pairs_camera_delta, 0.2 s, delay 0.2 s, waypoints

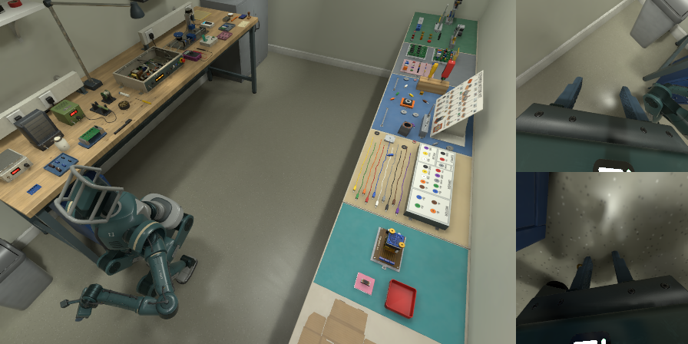R -1027 638 2091, 3 63 78, 99 -11 5, 36. L -790 614 1246, -59 58 56, -14 -76 64, 69. Base. Camera 2003, -3 -64 -77

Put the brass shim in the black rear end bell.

R: position x=-1 y=-7 z=-8 rotation rx=-0.2 ry=-0.4 rz=-0.3 grip=-10 | L: position x=+0 y=+0 z=+0 rotation rx=+0.2 ry=+0.1 rz=-0.3 grip=-1 | base forward=+0 left=+0 turn_left=+0.0
